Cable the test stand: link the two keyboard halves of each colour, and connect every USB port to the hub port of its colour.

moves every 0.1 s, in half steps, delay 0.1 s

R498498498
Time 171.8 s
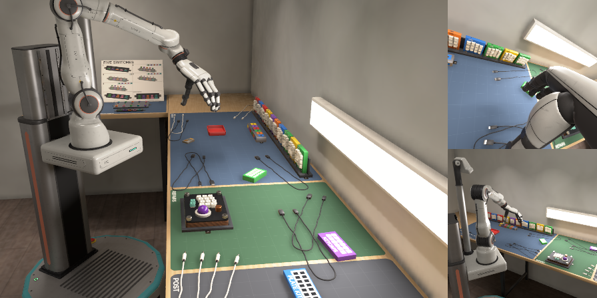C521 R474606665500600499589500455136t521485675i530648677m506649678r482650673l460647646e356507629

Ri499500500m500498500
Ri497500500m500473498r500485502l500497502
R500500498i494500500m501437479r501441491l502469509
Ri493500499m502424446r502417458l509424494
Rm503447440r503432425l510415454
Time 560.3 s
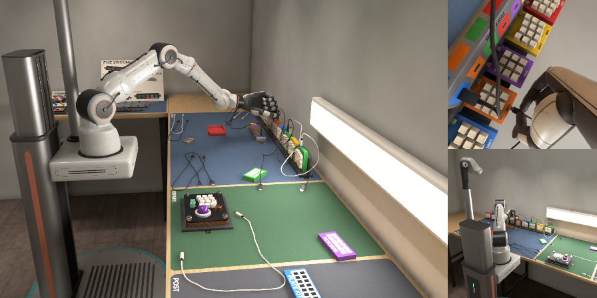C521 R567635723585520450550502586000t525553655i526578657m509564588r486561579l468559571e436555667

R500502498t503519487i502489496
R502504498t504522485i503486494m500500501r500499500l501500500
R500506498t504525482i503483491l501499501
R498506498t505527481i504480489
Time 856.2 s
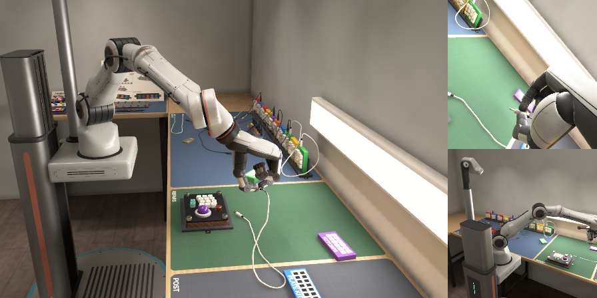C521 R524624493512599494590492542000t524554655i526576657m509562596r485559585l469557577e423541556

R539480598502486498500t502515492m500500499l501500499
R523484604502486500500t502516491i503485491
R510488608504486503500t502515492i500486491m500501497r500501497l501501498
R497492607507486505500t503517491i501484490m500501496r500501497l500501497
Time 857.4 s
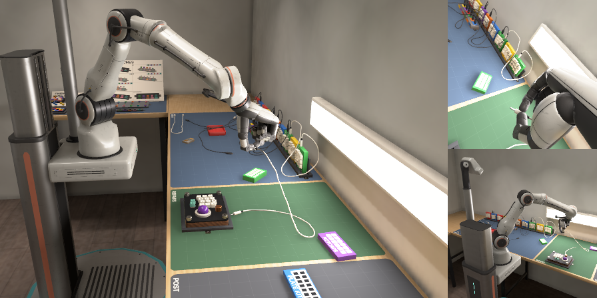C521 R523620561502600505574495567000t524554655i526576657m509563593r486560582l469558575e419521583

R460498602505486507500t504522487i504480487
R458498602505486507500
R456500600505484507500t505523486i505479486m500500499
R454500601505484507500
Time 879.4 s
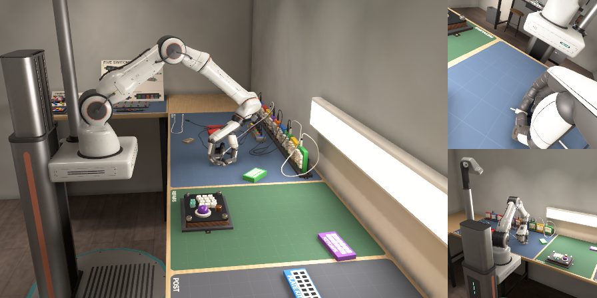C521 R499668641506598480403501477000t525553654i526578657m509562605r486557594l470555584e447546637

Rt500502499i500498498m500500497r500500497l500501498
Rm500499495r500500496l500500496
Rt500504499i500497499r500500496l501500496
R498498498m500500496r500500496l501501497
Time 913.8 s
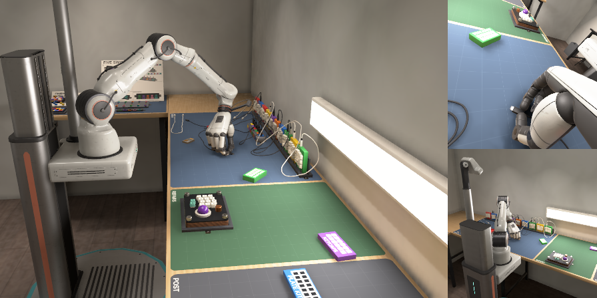C521 R504668674519598495456504410000t524552655i526580657m509562605r486557594l470555585e436545656

Rm500499495r500500496l501500496
Ri500498499r500500496
Rm500500496r500500496l500501496
Rt501504499i501496499m500500496r500501496
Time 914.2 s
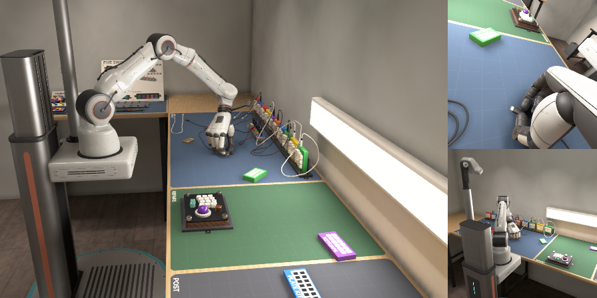C521 R505668674519598495456504410000t524552654i526580656m509561601r486557590l470556581e436545656

Rm500500496r500501496l501501497
R498494498t501505498i501495498m500500496r500501496l501501497
R498488498t501506498m500500496r500501496l500501497
R498478498t501507497i501494497m500501496l500501497
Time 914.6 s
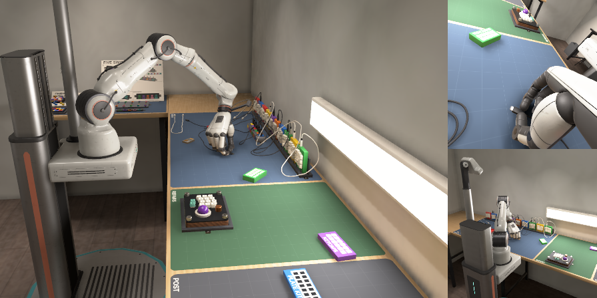C521 R504668674519598495456504410000t525552654i526580656m509561596r486558585l470557577e436545656

R500472498i501493497m500501497r499501497
R500470498m500501497r499501498l500501498
R498474498m500501497r499502498l500501498
R498482498
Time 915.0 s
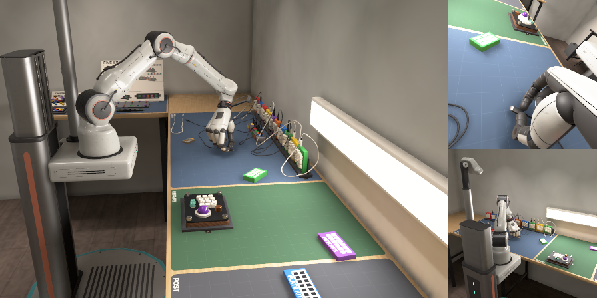C521 R505663674519598495456504410000t525552654i526580657m509562591r486559581l469558574e434542655

hold
Rm500501499r500501499
hold
hold
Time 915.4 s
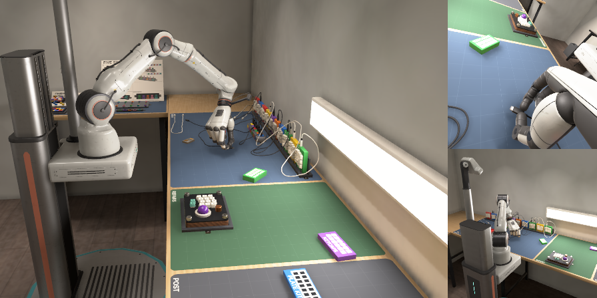C521 R504661674519598495456504410000t525552654i526580657m509564589r486560580l469559573e434542654

R498486498
R496466501
R498444502
R502428504
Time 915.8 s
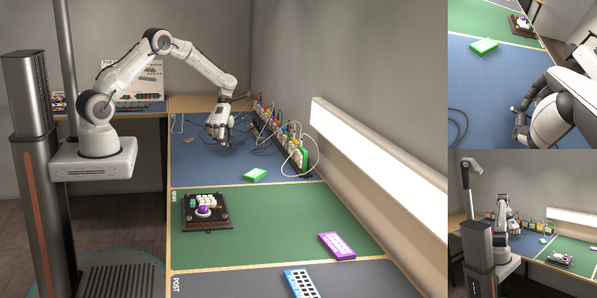C521 R504656674519598495456504410000t525552654i526580657m509564589r486561580l469559573e433540654

R513414504t501509496i502491495
R523410505t501511495i502489494
R543414505t501512494i502488493
R561424504t501514493i502486492
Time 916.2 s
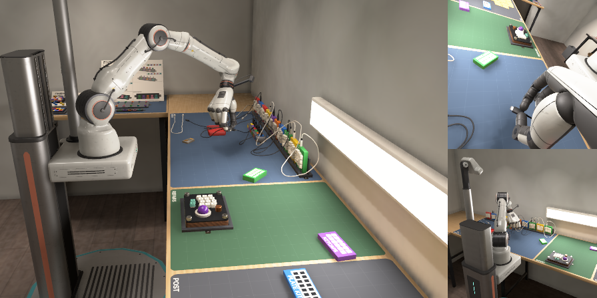C521 R508638676519598495456504410000t525552654i526580657m509564589r486561580l469559573e430536651

R573440503500500500500t502516492i503485491
R581454502
R575470501
R561482500
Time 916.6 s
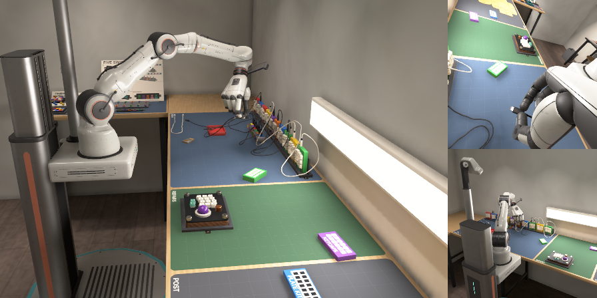C521 R524625677518598495456504411000t524553654i526579656m509564589r486561580l469559573e437544652

R538490499
R516496498500498498500
hold
Rt502513494i503487493r500501499
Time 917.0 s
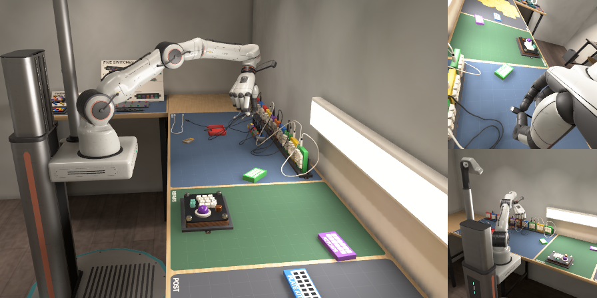C521 R531624677518598495456504410000t524553654i526579656m509564589r486561580l469559573e443553654

R500498498500500498500t502508497i502492496r500501498l500501499
Rt501506497i501493496
Rr499500499
R499498496
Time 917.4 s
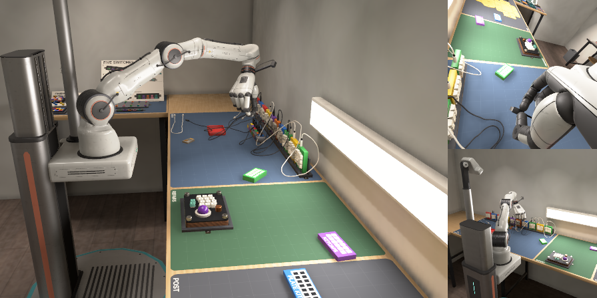C521 R531624677518598495456504410000t524553654i527578655m509564589r486561579l468560571e443553654

Rt501507497i501495498
hold
hold
B500501500
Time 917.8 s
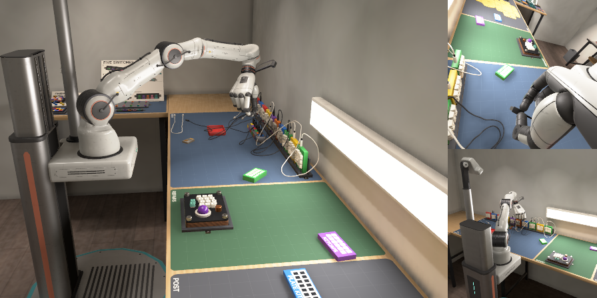C521 R531624677519598495456504410000t524553655i526578655m509564589r485561579l468560571e443553654

B499506500
B498514500
B496524500
B495532500
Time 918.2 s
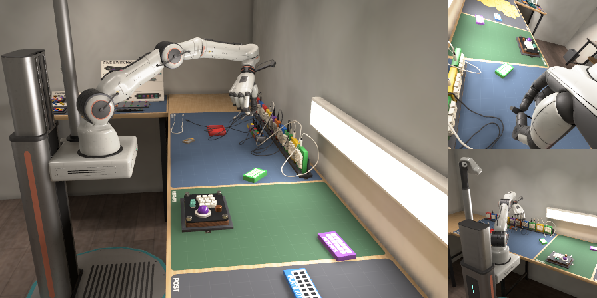C521 R530624680518598495456504410000t524553655i526578655m509564589r485561579l468560571e442553657

B494540500
B493547501
B492553501
B492557500
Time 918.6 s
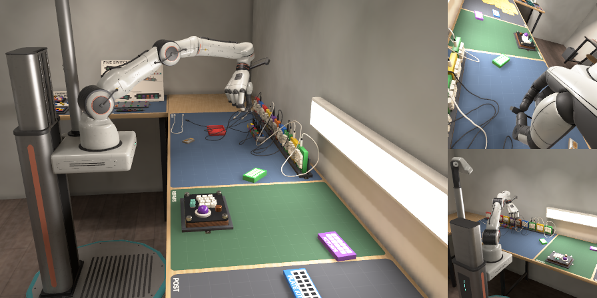C521 R525624699518598495456504410000t524553655i526578655m509564589r485561579l468560571e438553673

B491562500
B490565501
B490567501
B490569500
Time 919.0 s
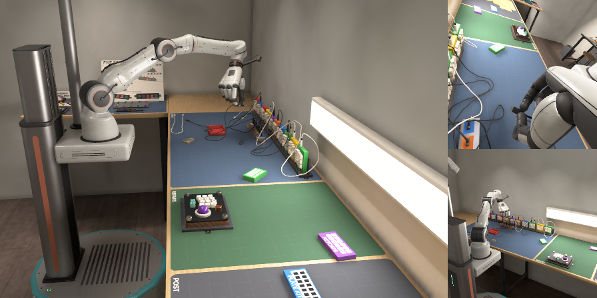C521 R517624726519598495456504410000t524553655i526578655m509564589r485561579l468560571e431553699

B490569500
B490567500
B490564501
B490560501
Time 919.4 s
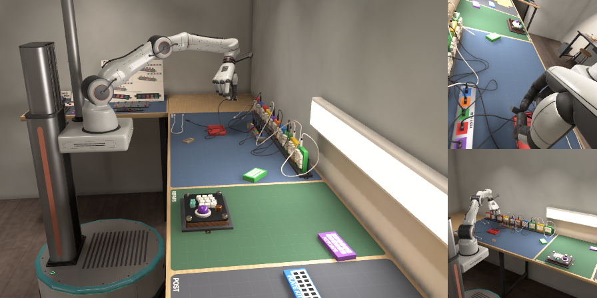C521 R510624755519598495456504410000t524553655i526578655m509564589r485561579l468560571e423553729

B491555500
B493548500
B494542501
B495534501
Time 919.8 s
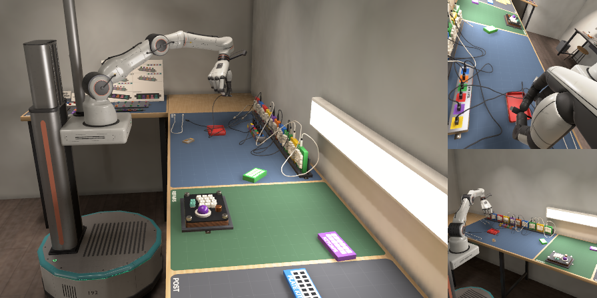C521 R503624778519598495457504410000t524553655i526578655m509564589r485561579l468560571e416553752

B496527500
B497518500
B499509500
Rt502508496i501496499l501499501
